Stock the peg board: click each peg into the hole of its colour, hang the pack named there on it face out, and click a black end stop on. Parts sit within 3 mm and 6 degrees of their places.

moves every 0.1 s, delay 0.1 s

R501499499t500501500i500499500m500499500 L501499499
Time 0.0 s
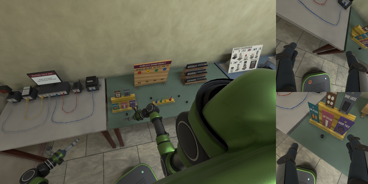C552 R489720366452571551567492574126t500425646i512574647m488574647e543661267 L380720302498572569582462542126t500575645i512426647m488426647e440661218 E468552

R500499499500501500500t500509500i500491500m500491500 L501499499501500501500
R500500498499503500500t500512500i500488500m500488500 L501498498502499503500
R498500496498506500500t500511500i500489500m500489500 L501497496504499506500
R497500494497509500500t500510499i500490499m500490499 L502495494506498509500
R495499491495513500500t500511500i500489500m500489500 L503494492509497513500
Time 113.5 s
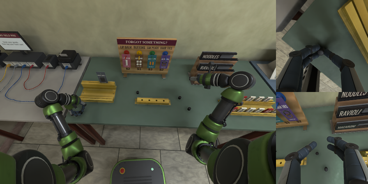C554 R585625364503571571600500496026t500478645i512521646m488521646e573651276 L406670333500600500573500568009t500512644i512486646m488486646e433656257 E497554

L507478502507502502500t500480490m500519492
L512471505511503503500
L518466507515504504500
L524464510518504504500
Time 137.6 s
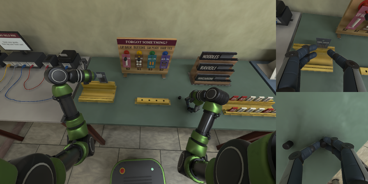C554 R585670341500600500547500412008t500488643i512512646m488514646e561657258 L436625370503571571600500497027t500523645i512479646m488479646e433650276 E497554

R488482516511495495500
R484480520514494493500
R481479522516493492500
R480479523518492492500
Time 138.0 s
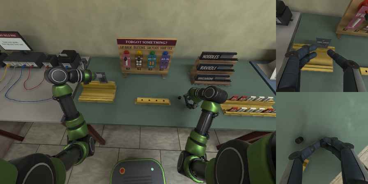C554 R582665347505599511551507414008t500488643i512512646m488514646e560657258 L436625370503571571600500497027t500523645i512479646m488479646e433650276 E497554

R480478523518492492500
R480478523519492492500
R480479522519492491500
R480479520519492491500
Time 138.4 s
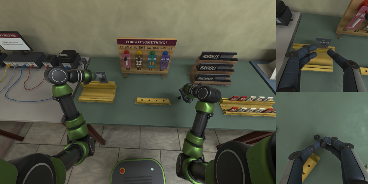C554 R575657355512594532560519422008t500488643i512512646m488514646e558657256 L436625370503571571600500497027t500523645i512479646m488479646e433650276 E497554

R481479519519492491500t500526486m500476488
R481479519519492492500
R481479519519492492500
R481479518519493491500
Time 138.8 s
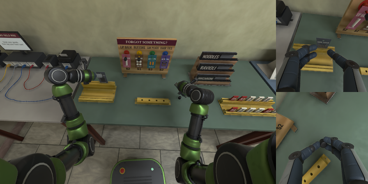C554 R569650363518583554570528434008t500488643i512512646m488514646e556658252 L436625370503571571600500497027t500523645i512479646m488479646e433650276 E497554

R481479517519493491500
R482479516519493491500
R482480516519492492500
R482481516519492491500
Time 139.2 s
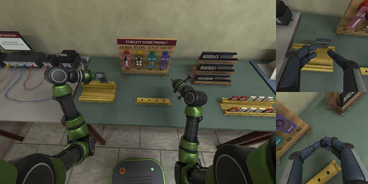C554 R562642370520566572578533447008t500488643i512512646m488514646e555658248 L436625370503571571600500497027t500523645i512479646m488479646e433650276 E497554

R483481517519492491500
R483480517519492491500
R483480517520492491500t500525487
R483481516520492491500
